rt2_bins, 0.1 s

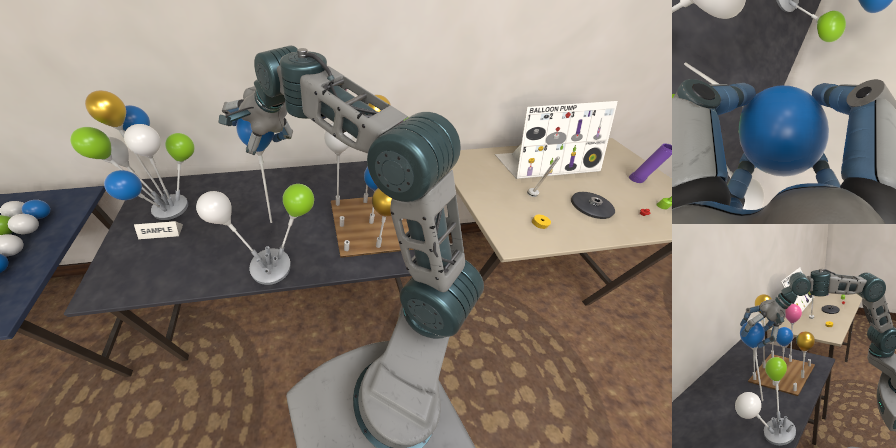R 703 106 1190, 65 22 -73, 72 -48 50, 89, tips 0 -55 157, 54 0 157, 0 54 158, -54 0 157. Base. Camera 13 136 1565, 62 -23 -75, -34 -94 0

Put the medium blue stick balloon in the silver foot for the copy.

0 125 137 120 128 133 129 136 128 128 128 128 128 128 128 128 128 128 128 128 128 128 128
